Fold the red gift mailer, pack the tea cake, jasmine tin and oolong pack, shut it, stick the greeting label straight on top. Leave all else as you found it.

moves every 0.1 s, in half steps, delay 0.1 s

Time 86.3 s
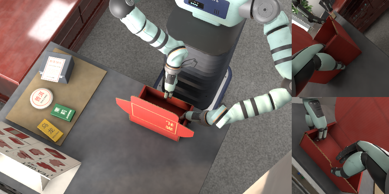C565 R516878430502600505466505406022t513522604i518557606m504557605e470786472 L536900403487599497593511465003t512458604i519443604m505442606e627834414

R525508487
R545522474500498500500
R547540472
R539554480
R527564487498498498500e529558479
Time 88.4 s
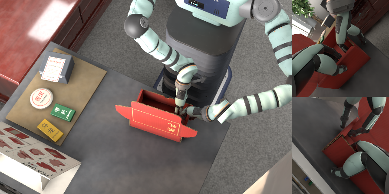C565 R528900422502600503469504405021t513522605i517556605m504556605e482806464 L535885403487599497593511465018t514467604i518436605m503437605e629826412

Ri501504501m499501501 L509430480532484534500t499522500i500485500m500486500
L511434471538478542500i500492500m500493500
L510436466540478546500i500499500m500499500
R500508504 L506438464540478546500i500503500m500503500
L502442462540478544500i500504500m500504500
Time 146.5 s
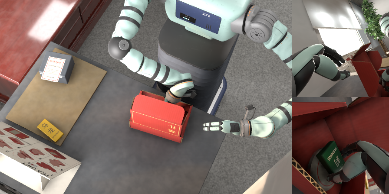C565 R506895409465593512468500405063t512503605i518579606m503579606e466819449 L547849380421558520561573530022t513478605i518444606m504443605e654837420

Rt500495500i500502500m500503500
hold
R498496502i500499500
R500478502
R504448500498502498500
R506422504496506496500
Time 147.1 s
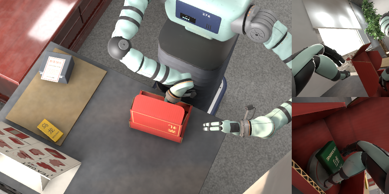C565 R506893409465593512468500405076t512495605i518583606m503584606e466818449 L547849380421558520561573530022t513478605i518444606m504443605e654837420

R505408512498506494500
R503402524498506494500
R496400538496506496500
R487406551498506496500
R477412561498508494500
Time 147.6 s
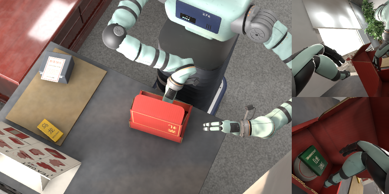C565 R507869413470595510463499407076t512495605i518583606m503584606e462799451 L547849380421558520561573530022t513478605i518444606m504443605e654838420

R459424564498508494500e450434546
R441436563498508494500e433454559 Le498502498
R421452550498506496500
R404470529500506496500
R397484509500508494500
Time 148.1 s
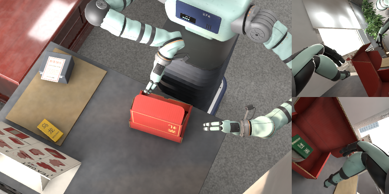C565 R494851428476597509458498409076t512495605i518583606m503584606e447783465 L547849380421558520561573530022t513478605i518444606m504443605e654838420

R394496491498508494500
R397504477496506496500
R400510467496506496500
R402514461496506496500
R404516459496506496500
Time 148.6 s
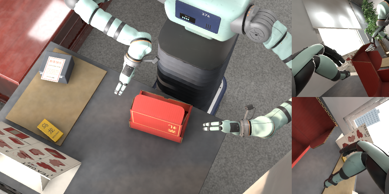C565 R467851424482598509452499412076t512495605i518583606m503584606e427791486 L547848380421558520561573530022t513478605i518444606m504443605e654838420

R406520457496506496500
R408522455494506496500
R410526454494506496500
R410528456494506494500
R410530458494506494500
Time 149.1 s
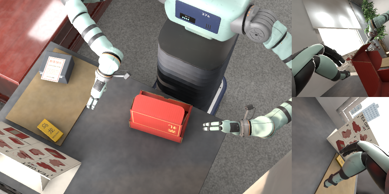C565 R441857412488599507447499415076t512495605i518583606m503584606e422800493 L547848380421558520561573530022t513478605i518444606m504443605e654838420

R410534458494506496500
R412538462494506496500
R412540466494506496500
R413544472494506496500
R413548476494506496500
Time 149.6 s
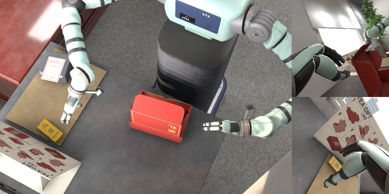C565 R416867400494600505442500418076t512495605i518583606m503584606e423809491 L547848380421558520561573530022t513478605i518444606m504443605e654838420

R415550484494506496500
R420552492494506496500
R430548499494506496500
R442542503494506498500
R462530504
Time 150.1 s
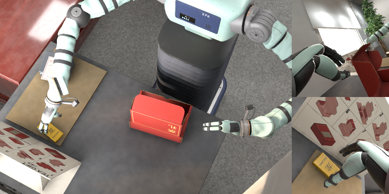C565 R394882396499600502438501422076t512495605i518583606m503584606e426820485 L547848380421558520561573530022t513478605i518444606m504443605e654838420

R486512503
R500500502
R504498500500500500500
R504498500
R502496502
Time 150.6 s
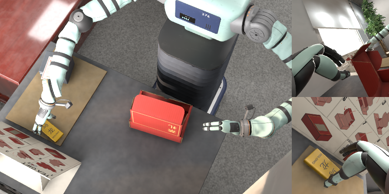C565 R388886397500600500437500422076t512495605i518583606m503584606e428824483 L547848380421558520561573530022t513478605i518444606m504443605e654838420

R500508502t500501500
R502528498t501511502i500493501m500497500
R502538496t500501500i500499500m500499500
R502538496t500508501i500495501m500497500
R502534498t501523500i499485501m500492500
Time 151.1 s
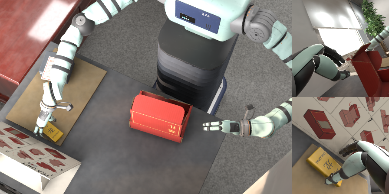C565 R388891396500600500437500422068t513500606i518580606m503582606e430827480 L547848380421558520561573530022t513478605i518444606m504443605e654838420

R502530500t500499500i500501500m500499500
R500518500t500511500i500492500m500495500
R500506502t500485498i501510498m500503500
Rt500487497i500506498
R502502504t500485497
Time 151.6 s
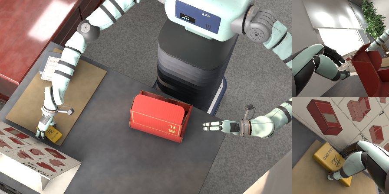C565 R388898395500600500437500422055t513508607i518573607m503578606e434832476 L547848380421558520561573530022t513478605i518444606m504443605e654838420

Rt500488497
Rt500492498i500501500
Rt500506500i500493500m500495500
Rt500515501i500488500m500489500
Rt500516501i500487500m500489500
